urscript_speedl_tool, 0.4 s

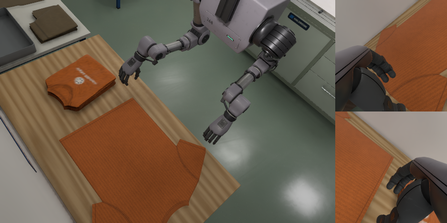R -19 1130 903, -1 100 0, -75 -1 -66, 50, tips 15 14 125, 23 79 125, 5 79 125, -14 80 122, -35 80 110. L 404 1129 611, 0 100 0, 75 0 66, 50, tips 15 -14 125, 23 -79 125, 5 -79 125, -14 -79 122, -35 -80 109. Base. Camera 1362, 14 84 53, 99 -16 0

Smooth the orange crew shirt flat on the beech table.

speedl(in_tool([0.000, -0.001, 0.014, 0.00, 0.00, 0.00]), a=5) # right
rq_move(122) # right
set_thumb([0.000, 0.000, 0.000]) # right
set_index([0.000, 0.000, 0.000]) # right
set_middle([0.000, 0.000, 0.000]) # right
set_ring([0.000, 0.000, 0.000]) # right
set_little([0.000, 0.000, 0.000]) # right
speedl(in_tool([0.000, 0.000, 0.015, 0.00, 0.00, 0.00]), a=5) # left
rq_move(121) # left
set_thumb([0.000, 0.000, 0.000]) # left
set_index([0.000, 0.000, 0.000]) # left
set_middle([0.000, 0.000, 0.000]) # left
set_ring([0.000, 0.000, 0.000]) # left
set_little([0.000, 0.000, 0.000]) # left
set_base([0.000, 0.000, 0.000])
